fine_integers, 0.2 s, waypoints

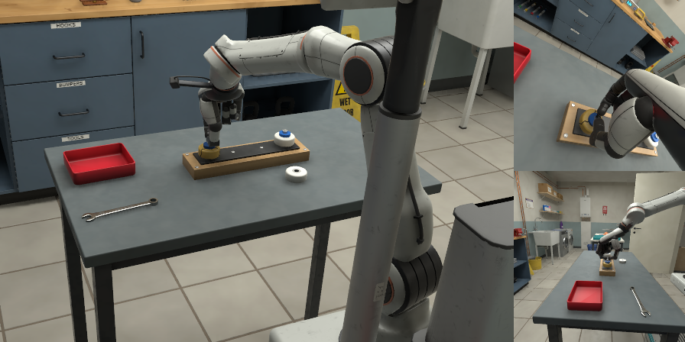R 684 129 74, -2 -1 -100, 97 -24 -2, 0, tips 24 52 154, 26 80 155, 9 64 89, -14 60 80, -31 60 72. Camera -655 622 791, 79 -37 -49, -39 -92 6
68367,12897,7429,-24727,-19327,380,0,2373,5209,15449,2596,8019,15539,944,6411,8891,-1398,6002,7960,-3102,5956,7197

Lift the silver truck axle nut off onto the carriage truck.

68481,12880,7340,-22239,-22129,170,0,2507,5859,15168,2714,7576,15379,944,6356,8921,-1418,6035,7940,-3028,5916,7224
